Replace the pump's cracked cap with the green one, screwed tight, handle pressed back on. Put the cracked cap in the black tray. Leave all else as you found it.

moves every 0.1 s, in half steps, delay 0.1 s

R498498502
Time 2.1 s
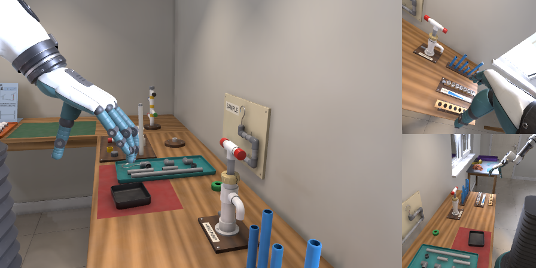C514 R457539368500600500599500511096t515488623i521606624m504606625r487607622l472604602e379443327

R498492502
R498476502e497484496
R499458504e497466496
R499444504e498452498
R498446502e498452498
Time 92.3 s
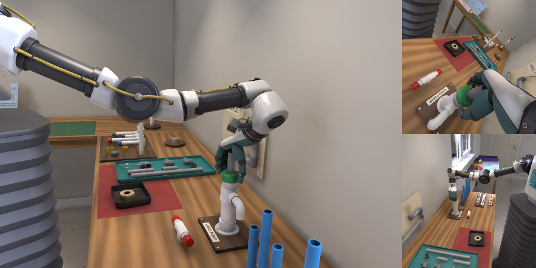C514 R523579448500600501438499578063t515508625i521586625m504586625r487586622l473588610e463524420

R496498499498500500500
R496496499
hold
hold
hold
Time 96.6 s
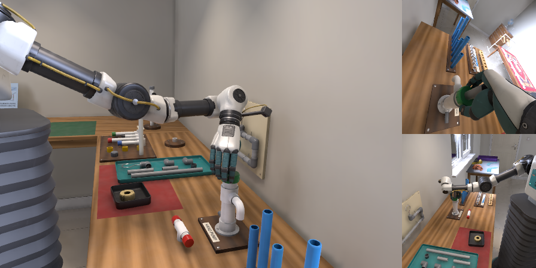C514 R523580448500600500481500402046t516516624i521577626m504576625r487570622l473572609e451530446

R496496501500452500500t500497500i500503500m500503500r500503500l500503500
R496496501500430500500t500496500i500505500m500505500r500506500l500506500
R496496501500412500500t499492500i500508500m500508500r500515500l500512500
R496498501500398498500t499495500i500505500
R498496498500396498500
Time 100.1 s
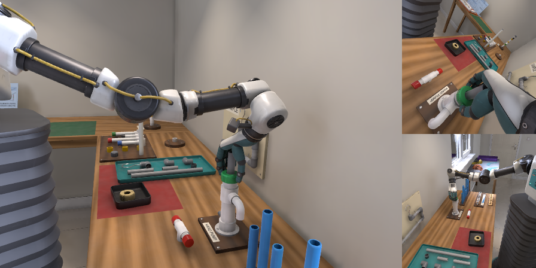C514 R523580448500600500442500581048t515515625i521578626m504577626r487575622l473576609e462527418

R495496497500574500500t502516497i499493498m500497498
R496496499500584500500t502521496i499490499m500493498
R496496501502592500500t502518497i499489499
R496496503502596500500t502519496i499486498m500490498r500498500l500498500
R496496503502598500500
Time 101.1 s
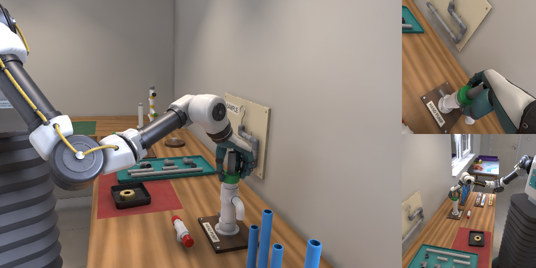C514 R522580448500600500582500557046t516518624i521579625m504579625r487572622l472574609e438554392

R498496498500608500500
R498496498498610500500
R498496498498608500500t498520496
R497496496498610500500
R497496496498608500500
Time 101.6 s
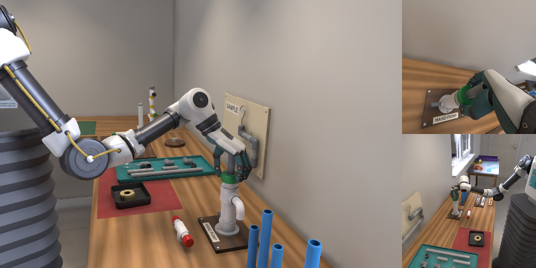C514 R522580448500600501594500465046t517518624i521579625m504578625r487572622l472574609e433559419

R495496497498608500500
R495496497498608500500
R495496497498606500500
R493496497500594502500
R493494497500576502500
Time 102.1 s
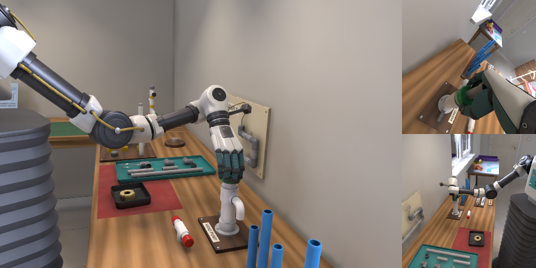C514 R523580448501600500525500403046t517517624i521578625m504578625r487572622l472574609e443544440

R493494495500554502500
R491496495500536500500
R491494497500520500500t497522495i500489498
hold
hold
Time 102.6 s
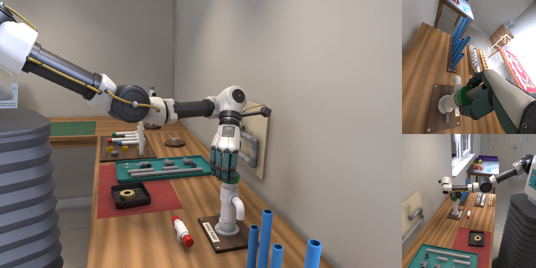C514 R523580448501600500480500402046t516516624i521577625m504577625r487572622l472574609e451530446

hold
R494494499500500500500
hold
hold
hold
R494494499502496502500t498513498i499494499m500496499
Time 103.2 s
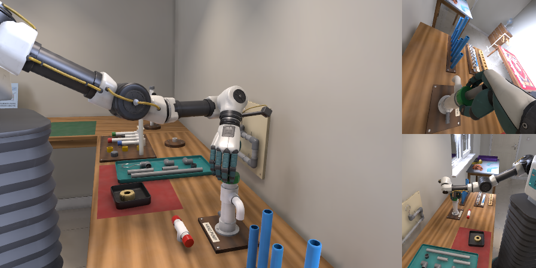C514 R523580448501600499479500402046t516516624i522577625m504577625r487572622l472574609e451530446

R493494497502490502500t500502500i500499500m500499500
R493494497502472500500t500498500i500502500m500502500r500502500l500502500
R494496499500450500500t499497500i500504500m500504500r500504500l500504500
R494498499500426500500t498493500i500508500m500508500r500512500l500511500
R498498498500410500500t499493500r500513500l500512500
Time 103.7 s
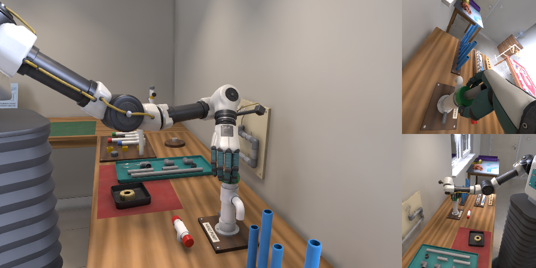C514 R522580448501600500504500400053t516513625i522581625m504580625r487575622l472577609e448537443

R498498498500398500500t499496500i500503500r500509500
R500498500500394500500
R498498500500392500500t500501500i499500500
R498496500500392498500
R496496501500392498500
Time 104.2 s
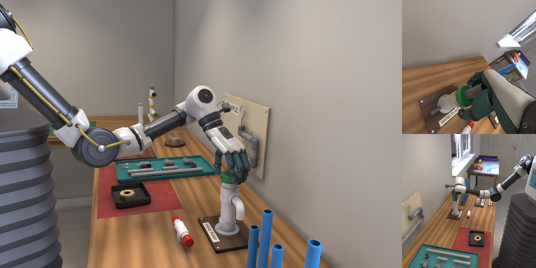C514 R522580448500600500582500443063t515508625i521585625m504585625r487586622l472588609e435556428

R496496501500392500500
R498496500500392500500
R498496500500394500500
R496498501500394500500
R496496501502392500500
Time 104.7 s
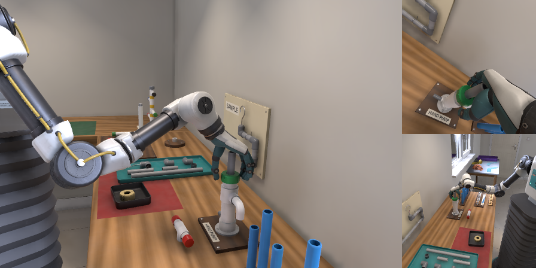C514 R522580448501600499593500536062t515508625i521585625m504585625r487586622l472588609e434558402

R498496500502396502500
R500496500500400502500
R500496500500402502500
R500496500502404502500
R500494500502404502500
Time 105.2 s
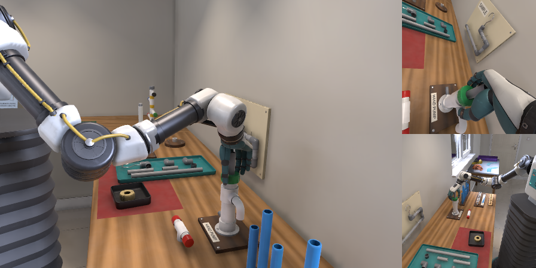C514 R522580448501600499528501596062t515508625i521585625m504585625r487586622l472588609e445546390

R498494500500406500500
R498494502500410500500
R496496503500420500500
R496496501500434500500
R494494501500450498500
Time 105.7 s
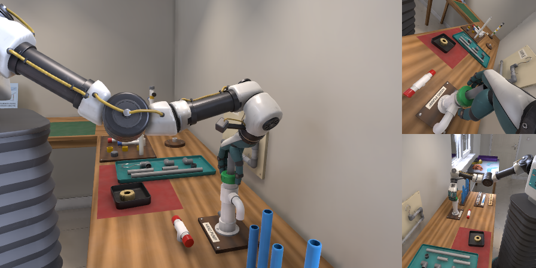C514 R523580448500600500452500588062t515508625i521585625m504585625r487586622l472588609e459533411

R494494499500468498500
hold
R494496499498496500500
hold
R496494501
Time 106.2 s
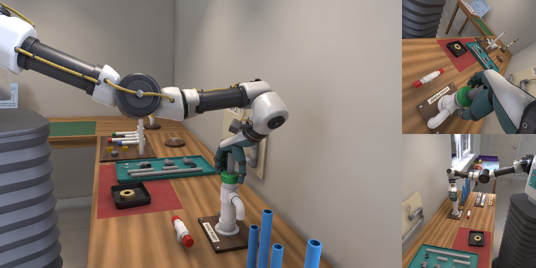C514 R523580448500600500436500576062t515508625i521585625m504585625r487586622l472588609e463523421

hold
hold
R494496501500504500500t500509500i500490500m500491500r500491500l500491500
R494498501500508500500t500511500i500488500m500488500r500488500l500488500
R496498499500524498500t500511500i500488500m500488500r500488500l500490499
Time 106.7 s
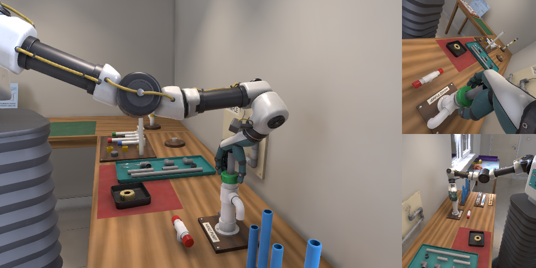C514 R523580448500600500437500578052t515513625i521580625m504580625r487581622l472582610e463523422

R496496499500540498500t500498500i500501500m500498500r500494500l500497500
R495496497500558500500t501516497i500492498m500497498l500498500
R497498496500572500500t504541487i499479495m500490497
R496498499500582500500t508558472i499467490m501483495
R494496501502590500500t508557471i499465489m501481494
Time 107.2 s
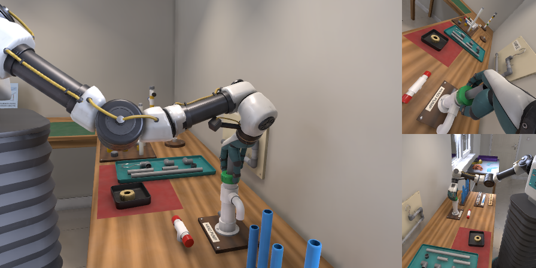C514 R523580448500600499479501598045t515518624i521578625m504577625r487572622l472574609e456537406

R494496501502594500500t508558469i499461487m501477493r500496500l500496500
R494496503502598500500
R494496503500598500500i499460486
R496496503500600500500t508556470i501461487
R498498502500602500500t508553474i500462488m501478493
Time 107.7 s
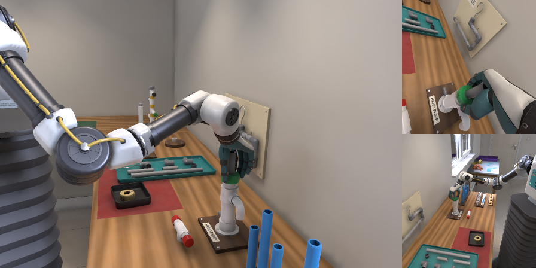C514 R522580448500600500560500580044t514519624i521579625m504578626r487569622l472571609e443548389

R496496503500606498500t508548478i497467491m501479494
R498496502498608498500t508542483i496471492m501482494
R498496502498594500500t507536488i498474494m501483496
R498496502498580500500t505533490i499476495m501485496
R498496502500562500500i499475494
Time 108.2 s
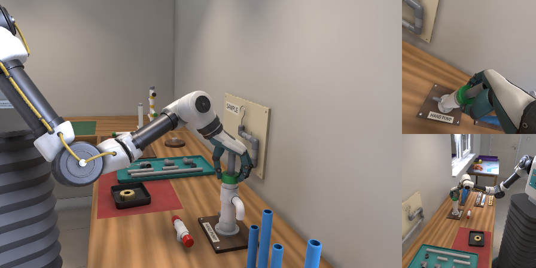C514 R522580448500600501600500504045t516518624i521579626m503577626r487568622l472571609e433559405

R498496502500548500500t504541485i499471492m501484495
R498496500498540500500t506549479i499467490m501481494
R498496500498540500500t507556471i499463487m501479493
R498496502498540500500t507557470i498462487m501479493
R498496502498538500500
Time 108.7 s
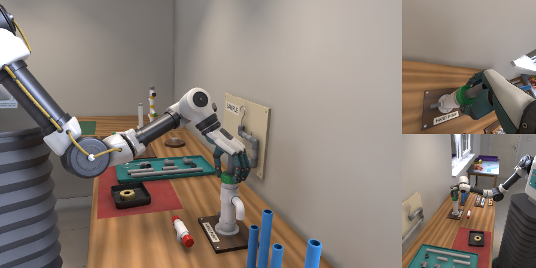C514 R522580448500600501593500463044t515518624i522578626m503576625r487568622l472571609e432559419

R498496500500538500500t507554473i500463488
R498496498500538500500t505551476i505465489m503481494
R498496498500540500500t505550477i503465489
R498496500500540500500t504546481i498470492m502483495
R498496500500540500500t505539487i496474494m501485496
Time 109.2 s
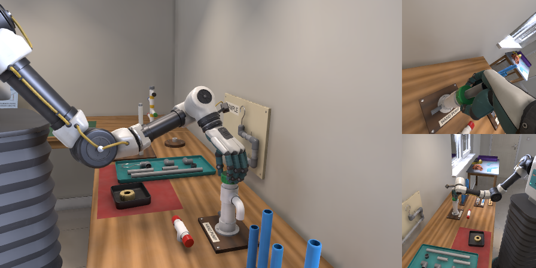C514 R522580448500600501575500434043t513519624i524578626m504577625r487568622l472571609e435556428

R498496498498540500500t507533490i496477495m501486496
R498496498498538500500t508529492i497480495m501487496
R496496499500540500500t509530492i497479495
R496496499500540500500t511538488i497476494m501486496
R494496499500540500500t513552477i498468490m501481494
